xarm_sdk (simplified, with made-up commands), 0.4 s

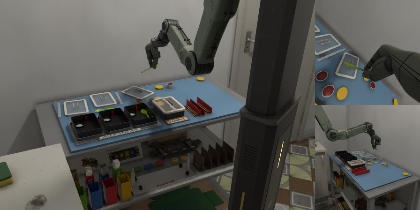R 628 -289 1016, 0 -1 -100, 96 -27 1, 0, tips 19 44 149, 22 65 151, 8 53 87, -13 48 77. Base. Camera -414 986 1599, 55 -70 -45, -78 -62 1
arm.set_servo_cartesian([628.1, -288.8, 1016.4, 179.6, 0.6, 74.4])
arm.set_gripper_position(0)
arm.move_thumb(19.3, 44.1, 149.3)
arm.move_index(21.8, 65.4, 151.2)
arm.move_middle(8.2, 52.5, 86.5)
arm.move_ring(-13.3, 48.4, 77.0)
base.move(0.0, 0.0, 0.0)

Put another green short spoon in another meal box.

arm.set_servo_cartesian([629.5, -188.6, 1000.2, 179.8, -0.1, 82.8])
arm.move_thumb(19.6, 47.5, 148.4)
arm.move_index(22.3, 61.8, 150.3)
arm.move_middle(8.2, 52.5, 86.4)
arm.move_ring(-13.3, 48.4, 76.9)
